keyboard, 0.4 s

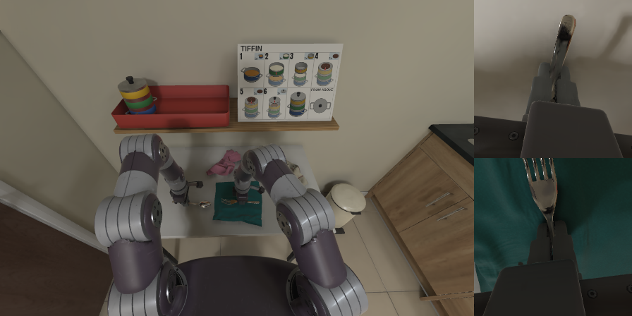R 26 820 438, 0 100 0, 0 0 100, 7. L -250 790 415, 0 100 -2, 0 2 100, 9. Base. Head 0 48. Camera 833, 0 74 67, 100 0 0

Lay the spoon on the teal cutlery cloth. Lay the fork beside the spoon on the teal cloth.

R> a2 r4 x1 L> x9
